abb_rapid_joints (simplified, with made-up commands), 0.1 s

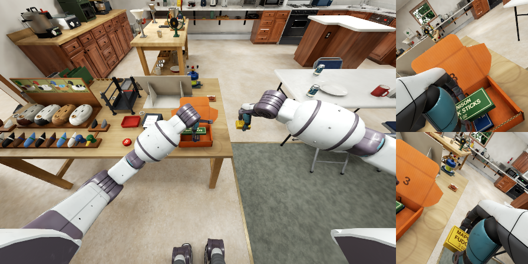R joints 60 60 -62 120 39 -73 60, 629 -253 999, -1 -1 -100, 100 -3 -1, 44, tips 21 25 153, 30 89 155, 6 89 154. L joints 42 23 -47 109 11 -90 50, 654 23 923, 0 1 -100, -100 -2 0, 47, tips 21 -23 153, 30 -90 155, 6 -90 155. Torso joints 558. Base. Head 0 50. Camera 120 -1 1534, 64 0 -77, 0 -100 0
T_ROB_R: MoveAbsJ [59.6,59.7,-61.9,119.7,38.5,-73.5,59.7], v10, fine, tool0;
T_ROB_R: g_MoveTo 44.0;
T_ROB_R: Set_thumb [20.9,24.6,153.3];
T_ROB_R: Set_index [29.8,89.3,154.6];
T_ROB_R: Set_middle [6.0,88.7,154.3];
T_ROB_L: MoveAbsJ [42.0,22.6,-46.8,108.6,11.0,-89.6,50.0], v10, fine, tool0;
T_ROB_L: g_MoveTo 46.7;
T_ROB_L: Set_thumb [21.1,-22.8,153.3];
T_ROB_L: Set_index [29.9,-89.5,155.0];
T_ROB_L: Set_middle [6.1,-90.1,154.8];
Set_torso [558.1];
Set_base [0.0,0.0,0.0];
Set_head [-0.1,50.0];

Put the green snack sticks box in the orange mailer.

T_ROB_R: MoveAbsJ [58.5,60.3,-62.1,119.8,38.6,-70.6,58.2], v100, fine, tool0;
T_ROB_R: g_MoveTo 28.9;
T_ROB_R: Set_thumb [22.0,36.6,151.3];
T_ROB_R: Set_index [29.6,81.7,153.2];
T_ROB_R: Set_middle [6.5,83.8,152.7];
T_ROB_L: MoveAbsJ [42.0,21.8,-47.1,107.9,10.4,-89.0,50.3], v100, fine, tool0;
T_ROB_L: g_MoveTo 31.7;
T_ROB_L: Set_thumb [21.6,-35.6,151.4];
T_ROB_L: Set_index [29.8,-81.6,153.7];
T_ROB_L: Set_middle [6.2,-85.9,153.7];
